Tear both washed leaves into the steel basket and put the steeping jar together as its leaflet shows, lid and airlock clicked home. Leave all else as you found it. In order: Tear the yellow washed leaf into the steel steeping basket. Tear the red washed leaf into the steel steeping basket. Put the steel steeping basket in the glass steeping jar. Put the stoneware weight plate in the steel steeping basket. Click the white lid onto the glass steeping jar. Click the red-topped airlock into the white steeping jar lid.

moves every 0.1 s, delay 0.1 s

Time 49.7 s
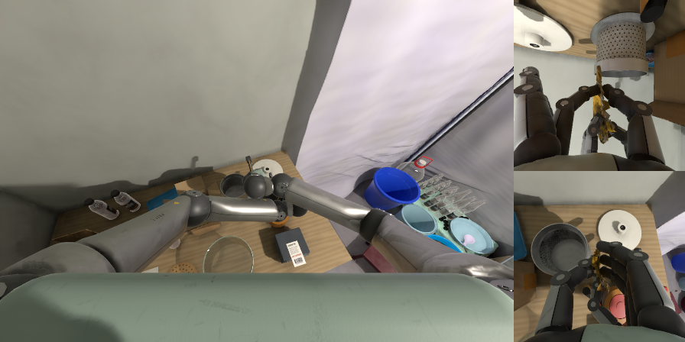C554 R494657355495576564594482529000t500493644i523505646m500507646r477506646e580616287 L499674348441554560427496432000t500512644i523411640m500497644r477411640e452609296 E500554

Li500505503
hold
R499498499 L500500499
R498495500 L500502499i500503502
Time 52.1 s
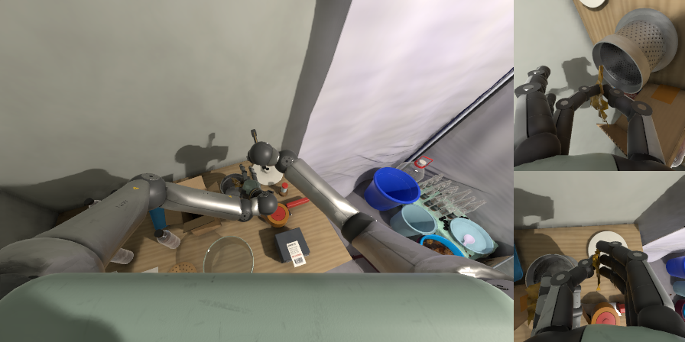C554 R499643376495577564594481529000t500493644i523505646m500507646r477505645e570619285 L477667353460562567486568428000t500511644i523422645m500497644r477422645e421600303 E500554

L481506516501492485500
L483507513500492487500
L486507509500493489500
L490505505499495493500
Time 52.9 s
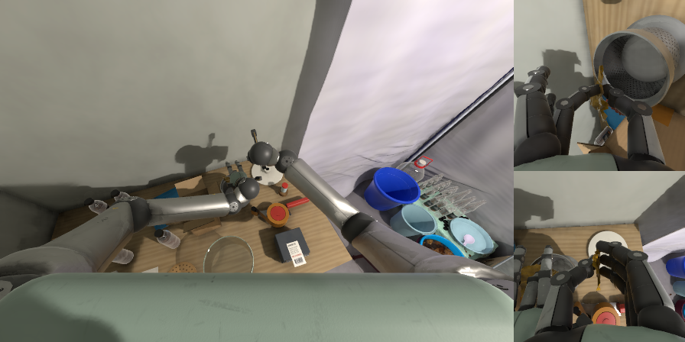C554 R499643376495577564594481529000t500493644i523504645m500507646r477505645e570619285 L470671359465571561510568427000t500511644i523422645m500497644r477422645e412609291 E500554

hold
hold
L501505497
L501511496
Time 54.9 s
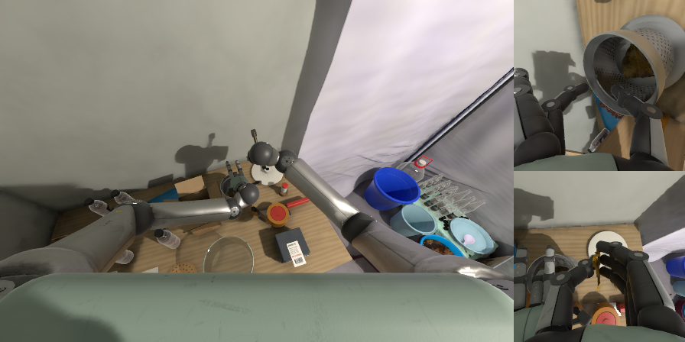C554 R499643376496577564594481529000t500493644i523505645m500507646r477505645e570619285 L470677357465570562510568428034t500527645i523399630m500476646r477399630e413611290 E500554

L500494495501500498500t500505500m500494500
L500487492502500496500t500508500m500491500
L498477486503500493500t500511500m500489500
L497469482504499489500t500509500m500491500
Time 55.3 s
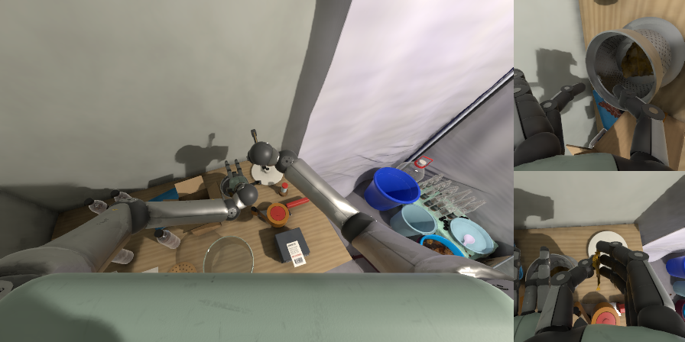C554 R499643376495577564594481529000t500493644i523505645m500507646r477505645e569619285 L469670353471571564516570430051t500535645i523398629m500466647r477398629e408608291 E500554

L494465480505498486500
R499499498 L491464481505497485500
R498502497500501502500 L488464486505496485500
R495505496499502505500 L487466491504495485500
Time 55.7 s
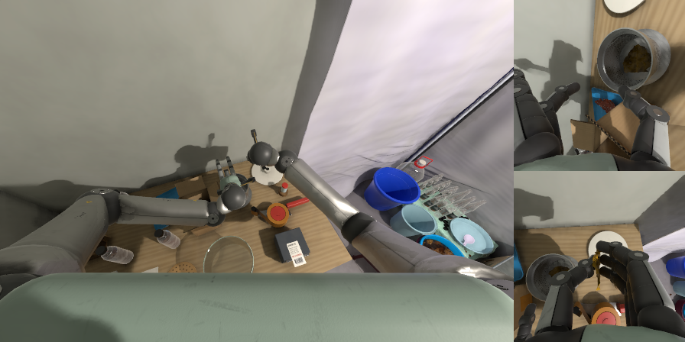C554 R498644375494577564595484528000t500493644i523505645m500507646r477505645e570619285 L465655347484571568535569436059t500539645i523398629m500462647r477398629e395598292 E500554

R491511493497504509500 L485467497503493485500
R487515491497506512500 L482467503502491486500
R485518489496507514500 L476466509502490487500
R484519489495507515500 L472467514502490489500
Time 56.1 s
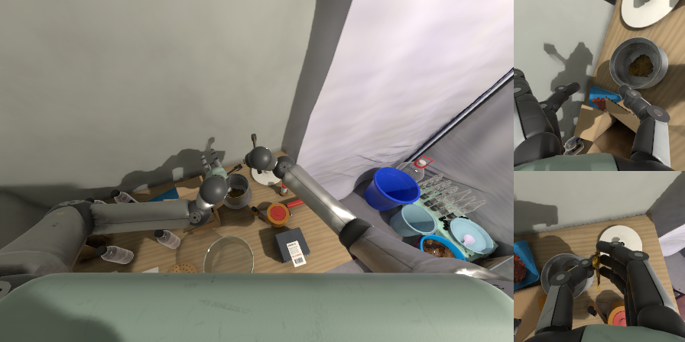C554 R492652372486579560598503520000t500493644i523505645m500507646r477505645e567623280 L456640350490572568557560445059t500539645i523398629m500462647r477398629e387602280 E500554

R483520489495507516500 L469473515502490492500
R483520489495507516500e485512479 L470481514502491495500e505514486
R483520489494507515500e478513474 L476489510501493498500e504508494
R483521489494508515500e476512473 L483494507500495499500
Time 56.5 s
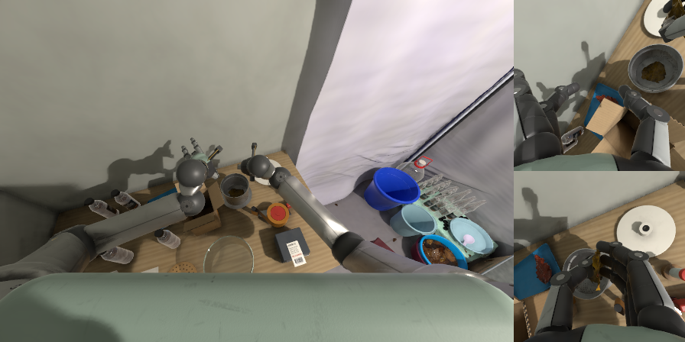C554 R483661367473579555596527508000t500493644i523505645m500507646r477505645e560628270 L444633355488572568568556453059t500539645i523398629m500462647r477398629e388610271 E500554

R484520489494508515500e479509477 L492497502
R484520488494508515500e479507479
R484521489493507515500e472506476
R483520489492507515500e469504477
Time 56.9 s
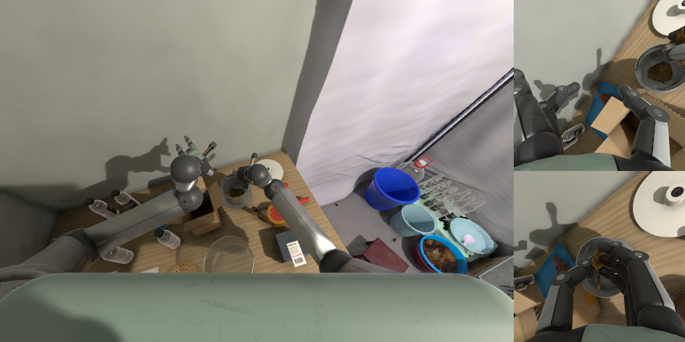C554 R477669364463578551589545495000t500493644i523505645m500507646r477505645e550632260 L443633356487572568568556453059t500539645i523398629m500462647r477398629e389610270 E500554

R484519489493507513500
R486517490494506511500e485500490
R490513492495505509500e493499496
R494507495496503506500t500512494i500496499m500489495r500495498e498499501
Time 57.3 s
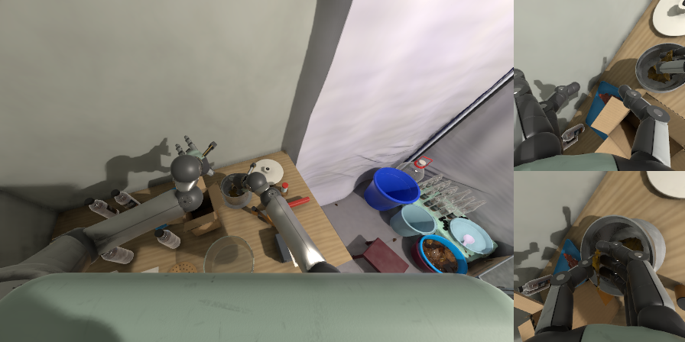C554 R470677359454576547578559481000t500493644i523505645m500507646r477505645e543632254 L443633356487572568568556453059t500539645i523398629m500462647r477398629e389610270 E500554

R498503497498501503500t500504498i500499499m500496498r500498499
Rt500499500i500500499m500501500r500501500
Ri500500499
Rt500499500i500501500r500501500
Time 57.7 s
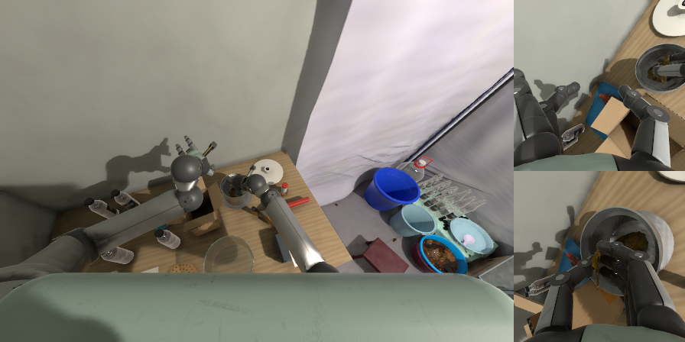C554 R469678359453575546577560480000t500491644i523506645m500509646r477507646e542632254 L443633356487572568568556453059t500539645i523398629m500462647r477398629e389610270 E500554

Rm500501500r500501500
Rt500497500i500504501m500503500r500503500
Rt500492500i500509501m500507500r500507500
Rt500488500i500512500m500510500r500511500
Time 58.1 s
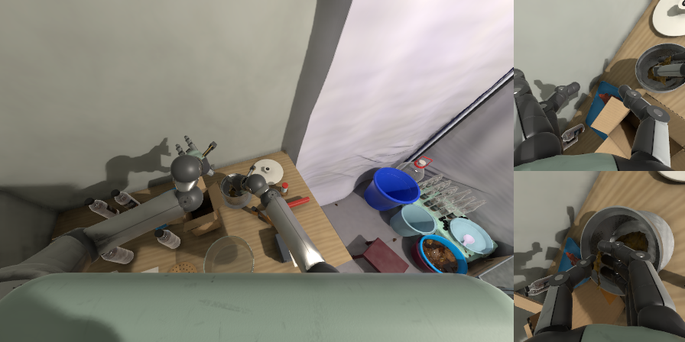C554 R469678359453575546577560480008t500487644i523511646m500513646r477511646e542632254 L443633356487572568568556453059t500539645i523398629m500462647r477398629e389610270 E500554

Rt500487501i500513501m500512501r500513501
Rt500488501i500511501m500511501r500512501
Rm500506500
Rt500495500i500504500m500503500
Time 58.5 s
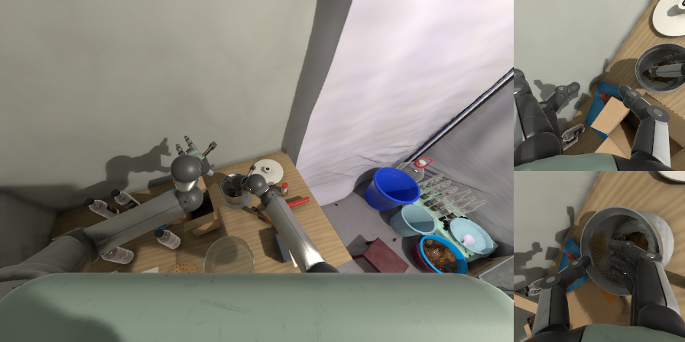C554 R469678359453575546577560480031t500475645i523523647m500524647r477523647e542632254 L443633356487572568568556453059t500539645i523398629m500462647r477398629e389610270 E500554

Rr500502500
hold
Ri500501500
hold
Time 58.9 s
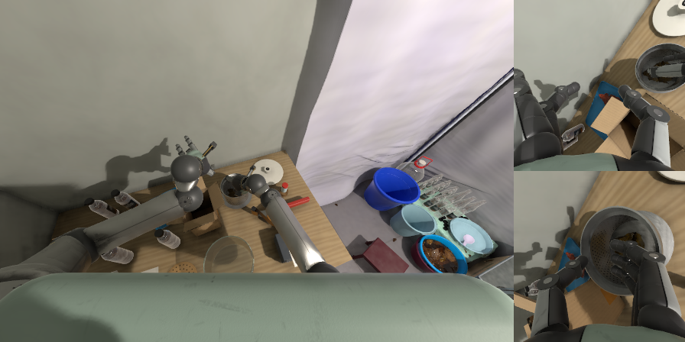C554 R469678359453575546577560480033t500473645i523525647m500525647r477525647e542632254 L443633356487572568568556453059t500539645i523398629m500462647r477398629e389610270 E500554

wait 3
R502499499 L503498499
L504498498
hold
L502498499
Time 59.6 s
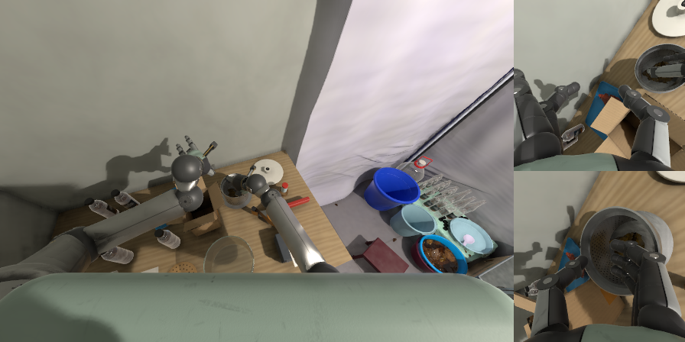C554 R470678359453575546577560480033t500473645i523525647m500525647r477525647e543632254 L444633356487572568568556453059t500539645i523398629m500462647r477398629e388609271 E500554

hold
hold
R504497499501499500500t500496500i500504500m500504500r500504500 L499498498502499501500t500504500m500496500
R509494499502497501500t500493500i500507500m500507500r500507500e499501496 L494498497504499502500t500507500m500493500
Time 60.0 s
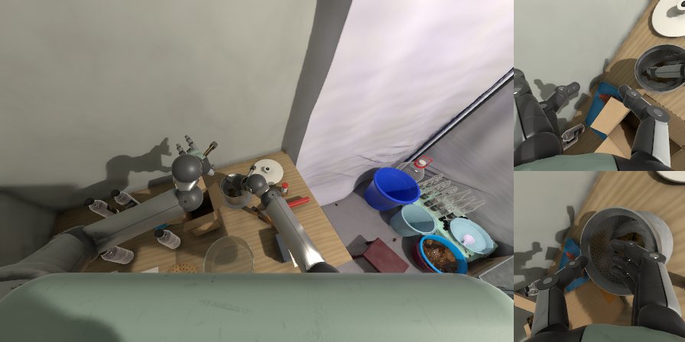C554 R471677359453575546578560482037t500472645i523527647m500526647r477526647e543632254 L443633356486571569568558455062t500540645i523398629m500461647r477398629e387608272 E500554

R515489499504493501500m500507500e497501492 L487497497507498502500t500510500m500490500
R520484498506490500500e499501492 L483496497510496502500t500512500m500489500
R525482498508488500500r500502500e504501497 L478496497511494501500t500513500m500488500
R530481499508486501500e508501504 L475498498511492497500t500512500m500489500e476472497
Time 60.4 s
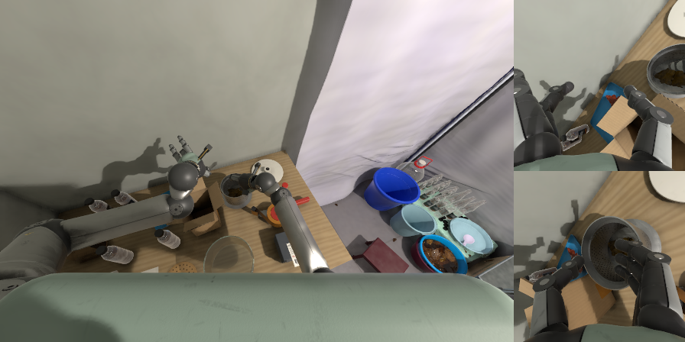C554 R478671359446571546579561497047t500467645i523531647m500532647r477531647e543633251 L435632356480561576569564466084t500551645i523398629m500450647r477398629e376595274 E500554

R533481499508484502500 L478500499511492492500m500493500e484495478
R532482499507483502500 L482501499508492489500e487508461
R530483498506484502500 L484502498506493488500e488510455
R529485498505485502500e527495527 L484503499504493487500
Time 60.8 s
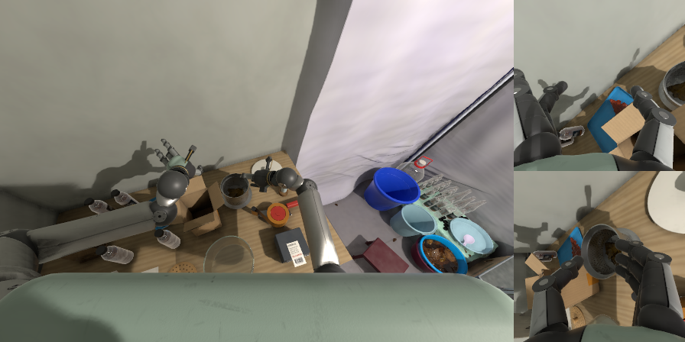C554 R491664358435565539575562522048t500466645i523532647m500532647r477532647e549633256 L426632356479555581581556483098t500558645i523398629m500443647r477398629e370595260 E500554

R530485499505484502500e536493530 L484505500503494486500
R532485500505483502500e545489532 L484507500501494485500
R534485499505482503500e552485533 L482510500499494483500e503513462
R535485498504481503500e553480532 L480511500498494483500e509518467
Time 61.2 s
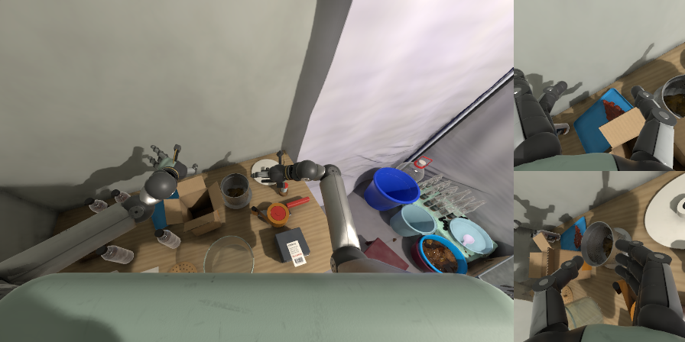C554 R506657358424560525564561547048t500466645i523532647m500532647r477532647e567629268 L417636357484558580594533494099t500559645i523398629m500443647r477398629e368599243 E500554

R535484499504481503500e556472533 L476514499496494483500e510516476
R534483499504481504500e557465532 L474516500494494484500
R535483499503481504500e554458533 L473519500493495484500e513516493
R533485500502482505500e544455533 L472522500491496485500e520523499
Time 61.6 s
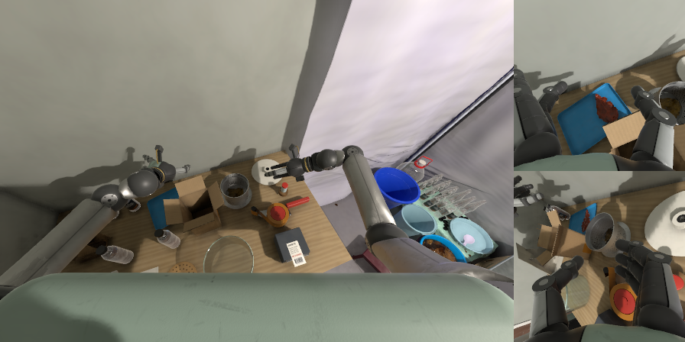C554 R519650357417555506545561566048t500466645i523532647m500532647r477532647e590615281 L406644357493568573600510500099t500559645i523398629m500443647r477398629e373605235 E500554

R532485500502483505500e535452533 L470527500488496486500e524525509
R526487500502486505500e524456529 L470531500485498488500e525523521
R519490500501490504500e513466522 L473535501483501491500e518515531
R511495499500495502500e505480514 L480537502483503495500
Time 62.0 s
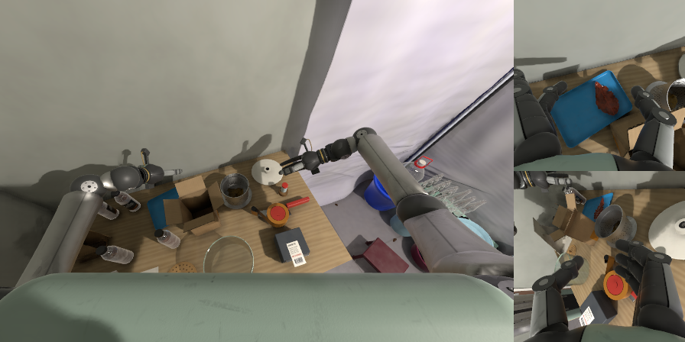C554 R529645357414550492529562573048t500466645i523532647m500532647r477532647e602598292 L395657357503580559600494502099t500559645i523398629m500443647r477398629e382614241 E500554

R504497499 L486536503483505499500
L493535503483508501500
L500533504484509503500
L508531505485510505500
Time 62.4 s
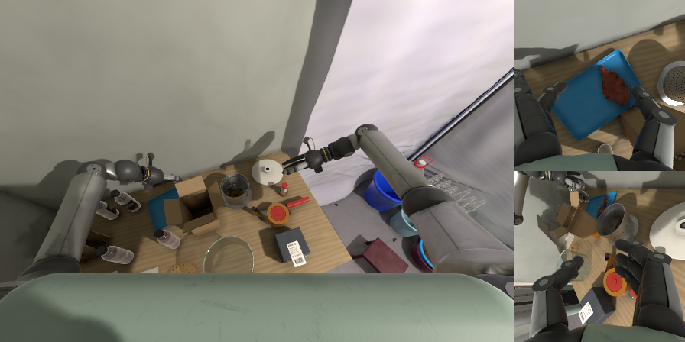C554 R530645357414550491528562573048t500466645i523532647m500532647r477532647e603596293 L392676359508594534599494491099t500559645i523398629m500443647r477398629e383611258 E500554

L514530506486511505500
L517527507487511505500
L519523506488510506500
L518518505491509505500
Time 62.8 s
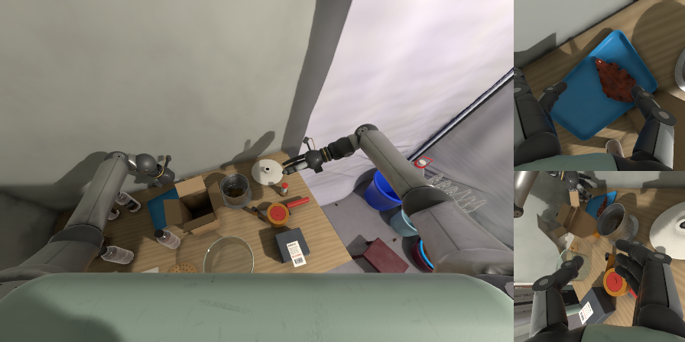C554 R530645357414549491528562573048t500466645i523532647m500532647r477532647e603596292 L398687361506598517597498478099t500559645i523398629m500443647r477398629e390609275 E500554

L514513503494507503500
L508507500496504502500
L504502499
hold
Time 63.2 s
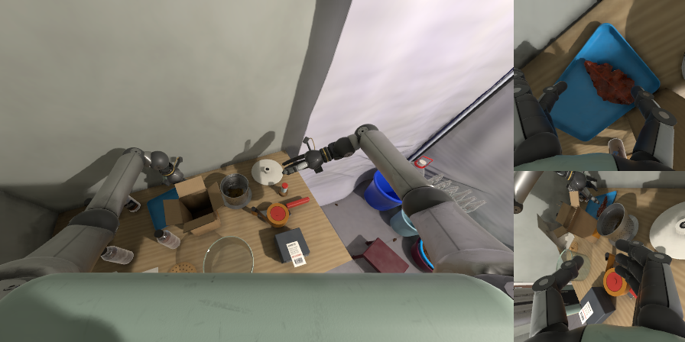C554 R530645357414549491528562573048t500466645i523532647m500532647r477532647e603596292 L402691362503600509596500471099t500559645i523398629m500443647r477398629e395607282 E500554

R500499498
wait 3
R499499498 L499499499
hold
hold
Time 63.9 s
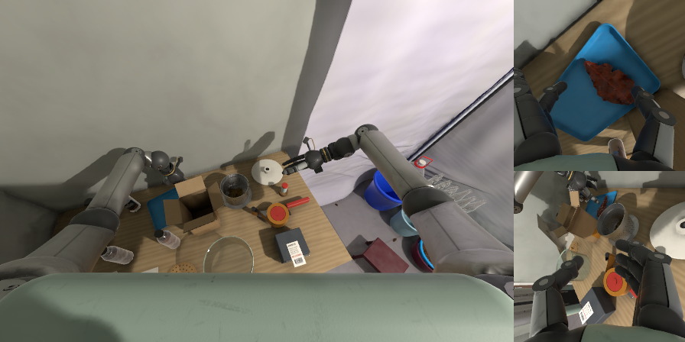C554 R530645357414549491528562573048t500466645i523532647m500532647r477532647e603597292 L401691362503599510596500471099t500559645i523398629m500443647r477398629e395607282 E500554

hold
L502503499499498501500
L505508498497495501500
L508514498495493501500
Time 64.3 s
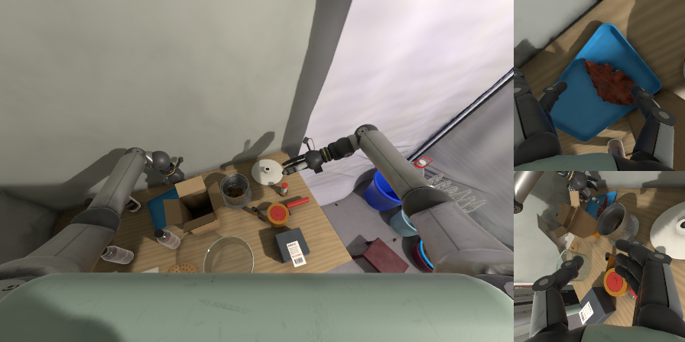C554 R530645357414549491528562573048t500466645i523532647m500532647r477532647e603597292 L402693362502600507597500474099t500559645i523398629m500443647r477398629e396607283 E500554

L509519499494492502500
L508520499495493502500
L505520499497495501500
L502518498
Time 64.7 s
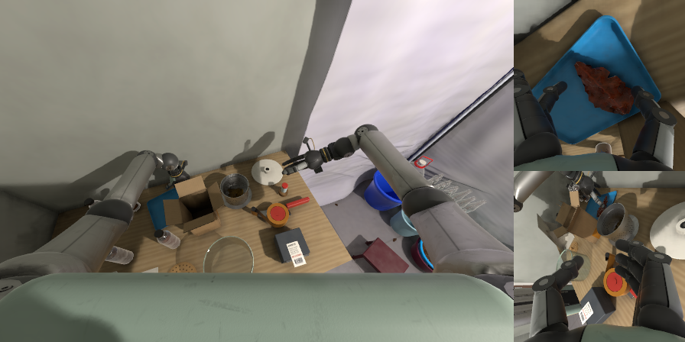C554 R529645357414549491528562573048t500466645i523532647m500532647r477532647e602597292 L405702362500600500599500484099t500559645i523398629m500443647r477398629e403607289 E500554

L501516498
L501512499
L500508499
L500505498
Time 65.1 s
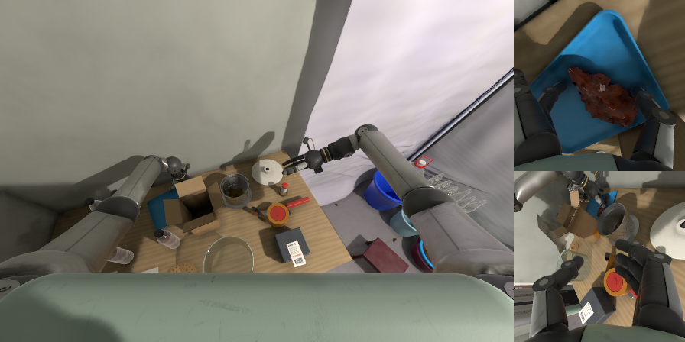C554 R529645357414549491528562573048t500466645i523532647m500532647r477532647e602597293 L405707363499600500599501485099t500559645i523398629m500442646r477398629e405607291 E500554

hold
hold
L500500497
L499497497500501500500
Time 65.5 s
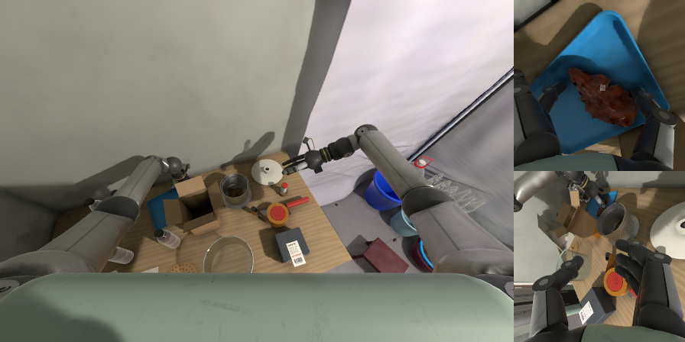C554 R529645357414549491528562573048t500466645i523532647m500532647r477532647e602596293 L405707362499600500599501485100t500559645i523398629m500442646r477398629e405607290 E500554

L494496495500505500500
L490496493500509500500
L489497492500511500500
L489498492500512500500
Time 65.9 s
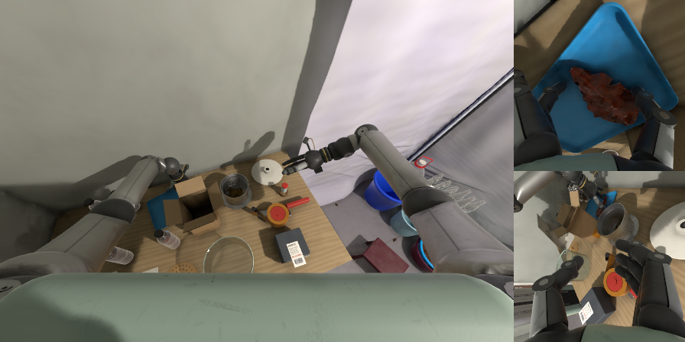C554 R530645357414549491528562573048t500466645i523532647m500532647r477532647e603597292 L401706360499600500596501471099t500560645i523398629m500442647r477398629e402607288 E500554

L490499492500513499500
L491499493500513499500
L491499493500513500500
L493499493500513500500
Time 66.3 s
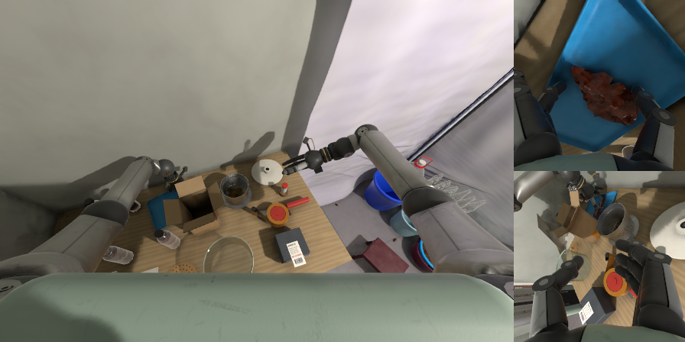C554 R530645357414549491528562573048t500466645i523532647m500532647r477532647e603596292 L397706358500600500589500455099t500560645i523398629m500442647r477398629e399606287 E500554

L494499492500513500500
L494498492500512500500
L495499493500512500500
L495499494500513500500
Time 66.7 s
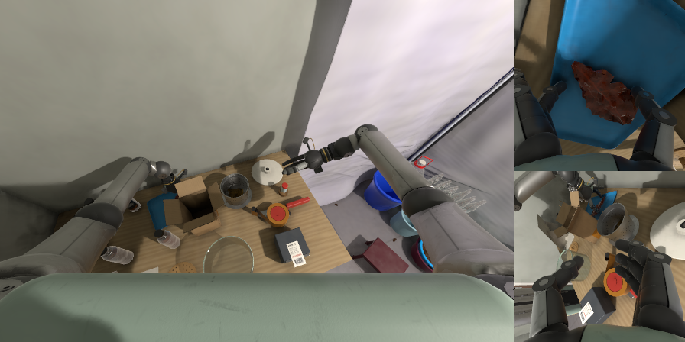C554 R530645357414549491528562573048t500466645i523532647m500532647r477532647e603597292 L394706355500600500578500437099t500560645i523398629m500442647r477398629e396606285 E500554

L495499493500513500500
L496498493500513500500
L497498493500513500500
L497499493500513500500
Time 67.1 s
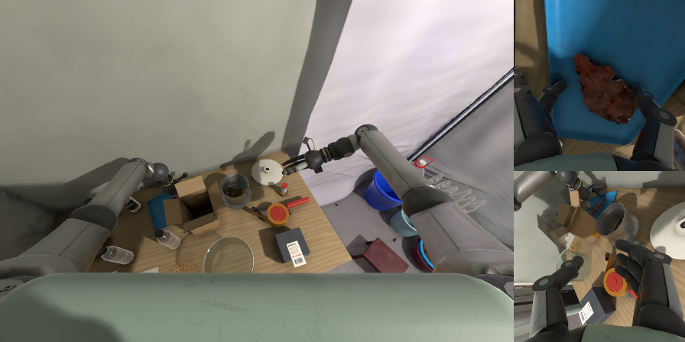C554 R530645357414549491528562573048t500466645i523532647m500532647r477532647e603597292 L393706352500600500564500423099t500560645i523398629m500442647r477398629e393605283 E500554

L497499493500513500500
L497499494501512500500
L497499493501512500500
L498499493500513500500
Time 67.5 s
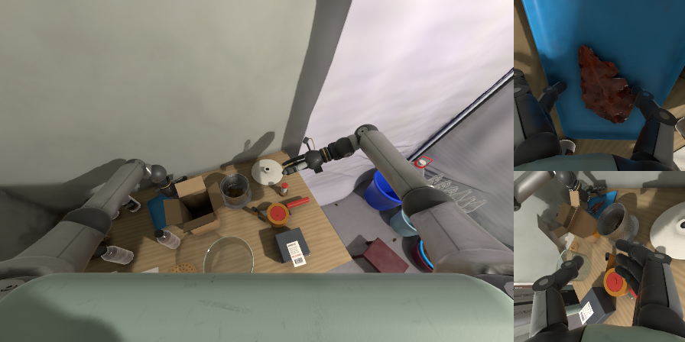C554 R530645357414549491528562573048t500466645i523532647m500532647r477532647e603597292 L391706350500600501550501413099t500560645i523398629m500442647r477398629e390605280 E500554

L498499494500513500500
L498498495500512500500
L499499494500512500500
L499499493500513500500
